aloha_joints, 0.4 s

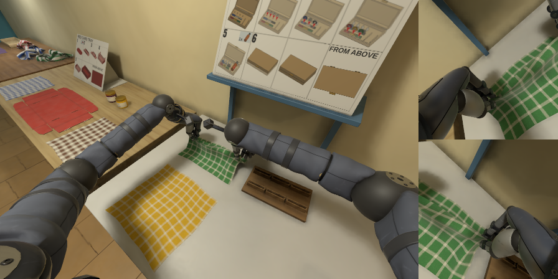R joints 76 3 -86 76 39 -85 86, 608 65 70, 1 2 -100, 98 -20 0, 1, tips 16 34 125, 20 48 125, 4 53 125, -13 47 122, -28 49 109. L joints 51 40 -40 79 60 -65 -3, 659 263 63, 0 -3 -100, -91 42 -2, 0, tips 15 -36 125, 21 -50 125, 1 -50 126, -13 -47 122, -27 -49 109. Torso joints 649. Base. Head 18 42. Camera 130 26 567, 71 23 -67, 31 -95 0
[0.885, 0.697, -0.706, 1.380, 1.047, -1.139, -0.049, 0.00, 0.015, -0.036, 0.125, 0.021, -0.050, 0.125, 0.001, -0.050, 0.126, -0.013, -0.047, 0.122, -0.027, -0.049, 0.109, 1.328, 0.051, -1.503, 1.328, 0.678, -1.492, 1.505, 0.01, 0.016, 0.034, 0.125, 0.020, 0.048, 0.125, 0.004, 0.053, 0.125, -0.013, 0.047, 0.122, -0.028, 0.049, 0.109, 0.649, 0.000, 0.000, 0.000, 0.316, 0.734]

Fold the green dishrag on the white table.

[0.912, 0.696, -0.701, 1.386, 1.047, -1.164, -0.043, 0.00, 0.019, -0.066, 0.111, 0.019, -0.032, 0.117, 0.004, -0.040, 0.121, -0.013, -0.047, 0.122, -0.027, -0.049, 0.109, 1.345, 0.059, -1.491, 1.350, 0.681, -1.505, 1.493, 0.00, 0.018, 0.064, 0.112, 0.019, 0.032, 0.118, 0.004, 0.045, 0.122, -0.013, 0.047, 0.122, -0.028, 0.050, 0.109, 0.649, 0.000, 0.000, 0.000, 0.315, 0.734]
